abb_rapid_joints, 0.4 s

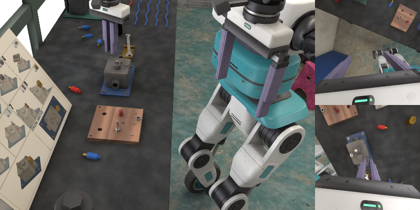R joints 94 54 -85 104 -86 97 -164, 451 -261 112, 0 0 -100, 57 -82 0, 12. L joints -24 125 53 103 127 -103 41, 370 310 305, 0 0 -100, 0 -100 0, 128. Torso joints 342. Base. Camera 802 740 727, -37 -68 -63, -90 44 6
T_ROB_R: MoveAbsJ [93.9,53.8,-85.1,104.5,-85.7,97.3,-163.8], vmax, fine, tool0;
T_ROB_R: g_MoveTo 11.8;
T_ROB_L: MoveAbsJ [-24.5,124.8,53.3,103.3,127.0,-102.8,40.7], vmax, fine, tool0;
T_ROB_L: g_MoveTo 128.0;
Set_torso [342.3];
Set_base [0.0,0.0,0.0];

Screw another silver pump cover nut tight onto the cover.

T_ROB_R: MoveAbsJ [92.0,54.1,-85.9,104.9,-87.3,95.4,-163.8], vmax, fine, tool0;
T_ROB_R: g_MoveTo 0.2;
Set_base [-0.1,0.0,0.0];
